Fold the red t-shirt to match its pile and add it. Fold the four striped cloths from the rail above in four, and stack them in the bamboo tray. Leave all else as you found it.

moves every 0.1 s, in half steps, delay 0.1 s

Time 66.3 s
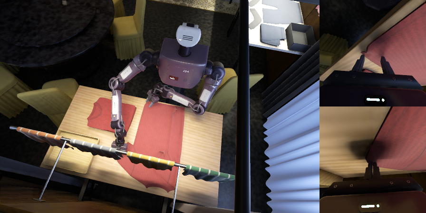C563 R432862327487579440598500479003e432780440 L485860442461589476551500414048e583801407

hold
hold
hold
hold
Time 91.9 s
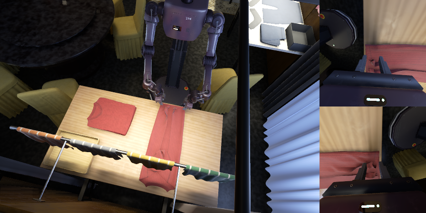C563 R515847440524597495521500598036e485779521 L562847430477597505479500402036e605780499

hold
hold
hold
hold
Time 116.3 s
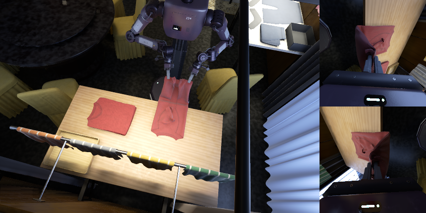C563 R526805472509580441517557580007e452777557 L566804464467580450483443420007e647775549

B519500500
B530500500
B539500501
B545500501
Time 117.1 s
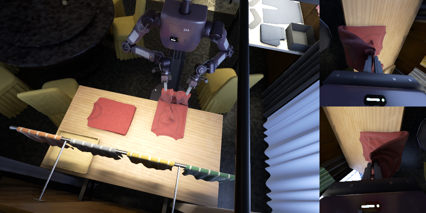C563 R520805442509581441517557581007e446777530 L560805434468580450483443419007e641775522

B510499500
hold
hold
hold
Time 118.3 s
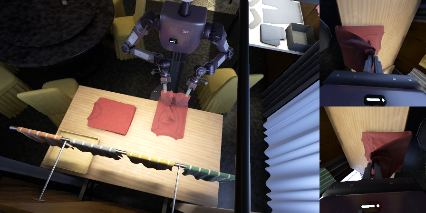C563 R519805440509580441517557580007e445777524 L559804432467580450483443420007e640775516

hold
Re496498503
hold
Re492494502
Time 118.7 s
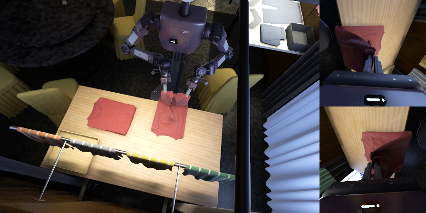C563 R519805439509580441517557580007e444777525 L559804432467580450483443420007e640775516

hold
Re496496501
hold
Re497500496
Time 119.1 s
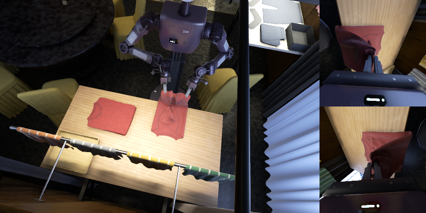C563 R519805439509580441517557580007e443775524 L559804432467580450483443420007e640774516

R501504494502500500500e518514507 L499504494502500500500
R495512476506500499500e557538527 L495514476506500499500
R489522466510500498500e590552541 L490524463508500498500
R490526461510500498500e597546533 L490526461509500496500
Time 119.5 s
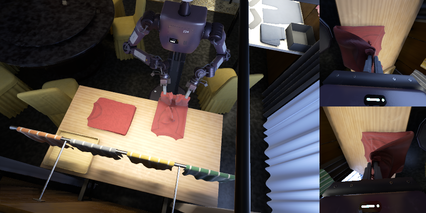C563 R519806436509582443518555582007e448779527 L558807428468582452483445418007e635778514

R492526461510500498500e590536512 L492524463509500496500
R490524463510500498500 L492524463510500498500
R491524465510500498500 L491526465512500498500
R494526469510500498500 L492526471512500498500
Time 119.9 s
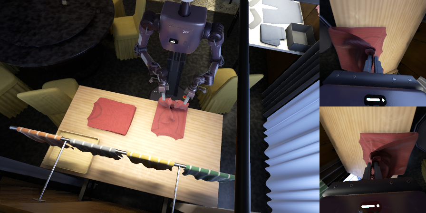C563 R516813427511586451519547586007e469787531 L556813419470586459482452414007e622785504

R492526473510500498500 L493526475510500498500
R493526477510500498500 L493528477509500496500
R495528476510500498500 L493528477509500496500
R493530475510500498500 L495528475510500498500
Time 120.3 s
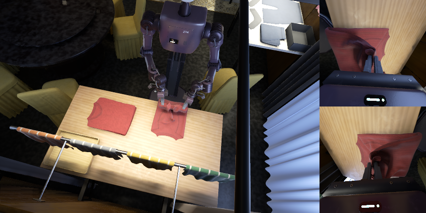C563 R515819420513590458519539590007e481789527 L555819413472590466481460410007e616787494

R493528475510500498500 L495530475512500498500
R495528475510500498500 L495528475512500498500
R493530475512500498500 L495530475512500498500e474496464
R493536477514500497500 L493536477514500497500
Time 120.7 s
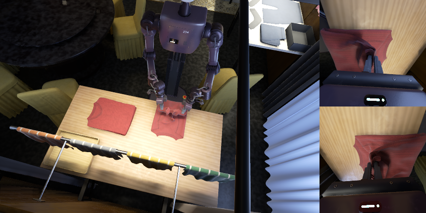C563 R514826414514593466520531593007e488789519 L554826406473593474480469407007e612786485

R494542479516500497500 L493540477516500497500
R493542477518500496500 L493542477516500497500
R493542477518500496500 L495542476518498496500
R496542478516500497500 L496542478517498494500
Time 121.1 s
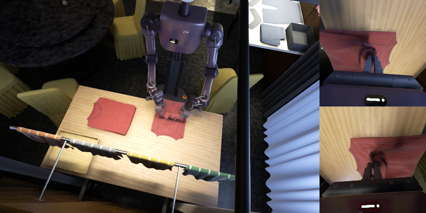C563 R513836408517596478520518596007e492787509 L552836401475596487479481404007e606784476

R494540481516500497500 L494538481515500495500
R495534485516500497500 L495534487516500497500
R496530489516500497500 L498530488516500497500
R498530490516502497500e490474443 L498530490516500497500
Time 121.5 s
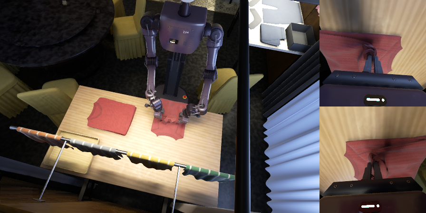C563 R512845403519598491520505598007e493784498 L551845396478598500479495402007e601779466

R498530490516502497500 L498530490516500497500
R494530489516500497500 L496530489514500497500
R496522493512500498500 L498522492512500498500
R498508498 L500510500
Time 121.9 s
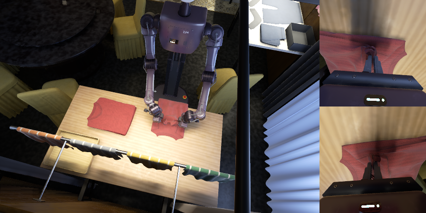C563 R511852400522598503521493598007e491778486 L551853393481597511479507402007e596773456

hold
hold
hold
R500500502
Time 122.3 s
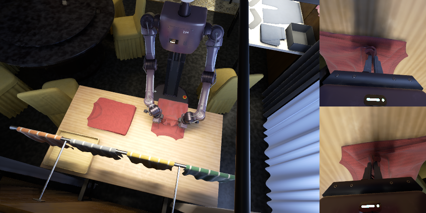C563 R511853400522598503521492597007e491777484 L551853393481597513479509403007e595771454

hold
R498502500 L498502498
R498508498 L500506498498500498500
R498512498498500500500 L500510498
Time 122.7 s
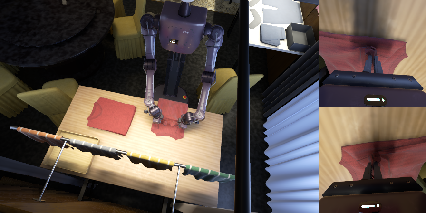C563 R511854400522598504521492597007e491776484 L551854392481597512479508403007e595771454

R497510496496500501519 L500512498498500500519
R497508495 L497508496496500501500
R497508495496498501500 L499506494496500501500
R499504494 L498504492496500501500
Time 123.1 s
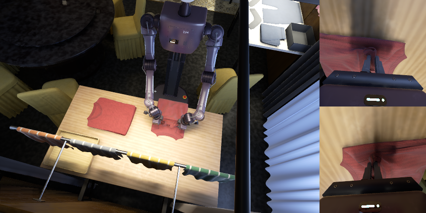C563 R511857398521598502521494598013e490775482 L550857391481598510479506402020e595771454

R496500493496500501500 L496500491494500501500
R496498489494502501500 L496498491494500501500
R496498489494500501500 L498498490496500501500
R497498484494500501500 L497498484494500501500
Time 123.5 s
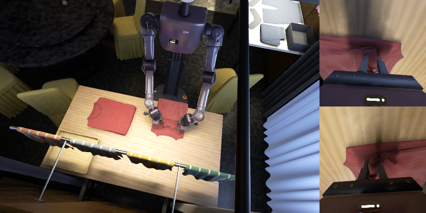C563 R510857396521598498521497598026e489774481 L550857388480598507479503402026e595770453

R493498477492500502500 L493498477490500502500
R492498471490500502500 L492498473490500502500
R492498471488500502500 L494498471490500502500
R492498473488500502500 L492496471488500502500
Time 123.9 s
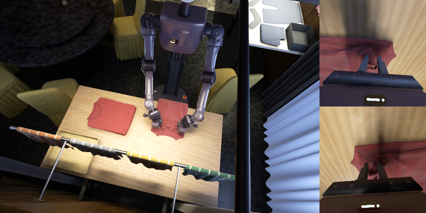C563 R509858389519598492521503598026e488772477 L548858382479598501479497402026e594769451

R492498473490500502500 L492496473488500502500
R494496471490500502500 L494496471490500502500
R494496473490500502505 L494498471490500502505
R494486483490500502500 L496488480490500502500
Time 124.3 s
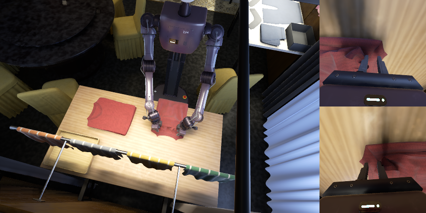C563 R507858382518597485520511597026e487767473 L547858375477597494479489403026e592766449

R498468498490500502510 L498470498490500502510
R500460510490500502500 L500458510490500502500
R500456512490500500514 L502456512490500502505
R500458508490500502500 L502458508490498502500
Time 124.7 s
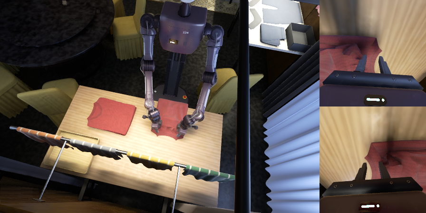C563 R507851381516596478520519596040e486772478 L546851373476596486479481404041e596769452

R501460506492500502500 L501460506492500502500
R501472504494500501500 L501472504494500501500
R498488502 L498488502
hold
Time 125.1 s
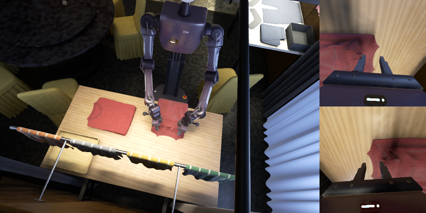C563 R507844382515595472520524595040e485777484 L547845374475595481480476405041e601773457

L498496502
hold
hold
L501498504
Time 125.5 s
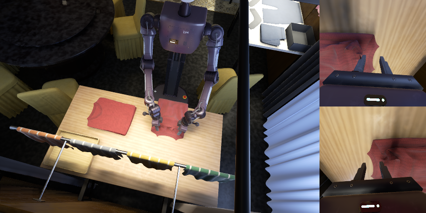C563 R507844382515595472520524595040e485777484 L547844374475595481480476405041e601773457

R499496504
hold
hold
R500498508498500500503 L502496508498500500503
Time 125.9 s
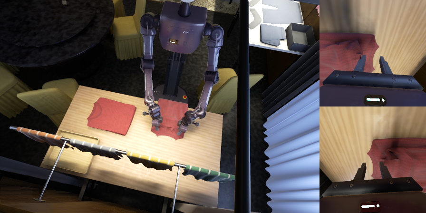C563 R507844382515595472520524595040e485777484 L547844374475595481480476405041e602773457

R500492531491502504500 L508490531490500502500
R504486558481502508505 L515486556482502504504e553540571
R509482574477502509500 L516482570477502507500
R509480574477502509508 L516480570477500507503
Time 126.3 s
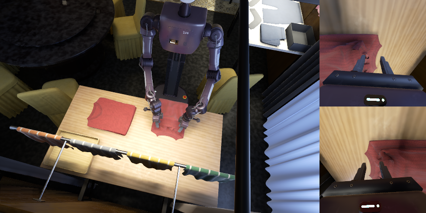C563 R508842390511592463520534592045e483783495 L549843382473592472480466408045e608778466

R508482568477500509500 L515482566477500507500
R507486566477500509500e439506572 L515484562477500507500
R507484566479502508500 L515484562477500507500
R508484570479502508504 L514484567476502505504
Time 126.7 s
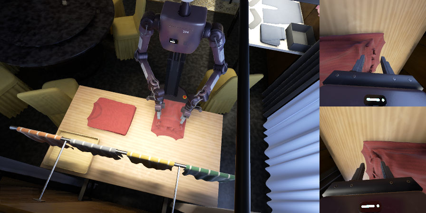C563 R510838405504585448518551584048e470787514 L553838396468584456483450415048e626781484

R509496574477504509500 L517494572476502505500
R512508577478506511500 L519506576477502507500
R510512578480506510500e463482497 L520512578479500506500
R508512578480506510500e490494502 L522512577478500504500
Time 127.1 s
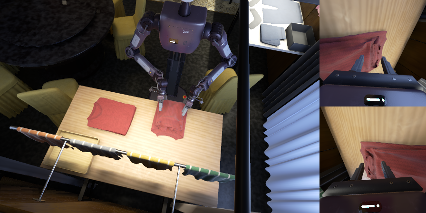C563 R512838422497576435516565574052e453782520 L557838412464574443484435425052e642775499

R510512578480508510500 L524510577476500505500
R508512578478508513503 L521510575477500507503e520476557
R508510580478508513500 L519512576477500507500
R510510578480508512505e550522555 L521514575476500505505
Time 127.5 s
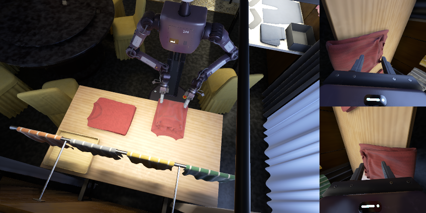C563 R514841439488563424514577562052e454782522 L562840429461562432487423437052e649768511

R508524572480510512500e562522575 L520524569478502504500
R505536566482512510500e568516574 L519536563480502504507
R505540562482510510500e571508569 L521540561480500504500
R504540562482510510503e576504562 L519540562480500504500
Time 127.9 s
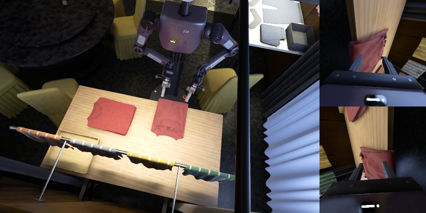C563 R516847455477550417511586549057e466786536 L567847444458549423490414451059e649765520

R505540566482512510500e583500557 L519542562480502504500
R506536560484510509500e582496544 L518536558483502506500
R504522538491506506500e552496524 L510522537491500504500
R500508512e518498507
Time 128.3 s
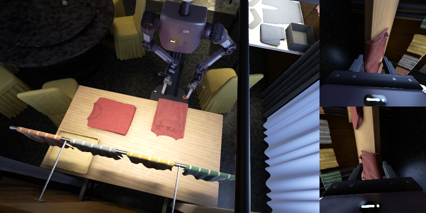C563 R517855468468537413507593537060e484786548 L571855457456536418492407463059e644768527

hold
hold
hold
hold
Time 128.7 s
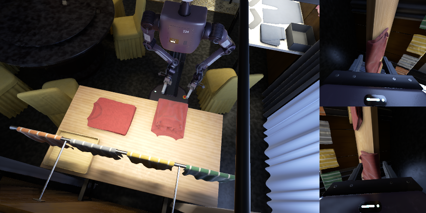C563 R517855468467537413507593537060e486786549 L571856457456536418493407463059e643768528

hold
R498500500 L498500498
L498500498
hold
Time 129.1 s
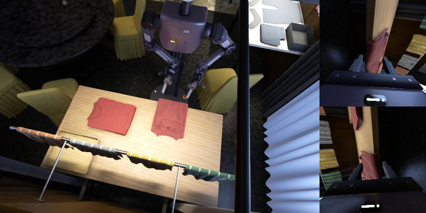C563 R517855468467537413507593537060e486786549 L571856457456536418493407463059e643769528

hold
hold
R497508495492494500500e504500501 L499506494494500499503
R495514487485490499503e509500502 L496514489486500501504
